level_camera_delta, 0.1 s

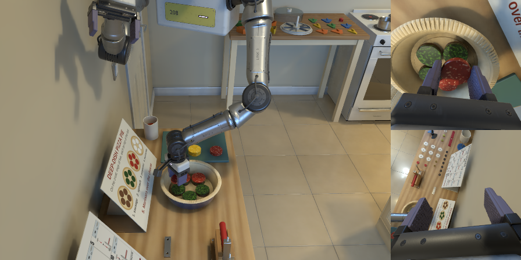R -199 317 828, 4 70 -71, -85 -35 -40, 94. L -60 952 965, 0 100 0, -60 0 80, 49. Base. Camera 1044, 1 60 80, 100 -1 0

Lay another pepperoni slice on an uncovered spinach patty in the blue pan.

L500511499500500500499 B500500500
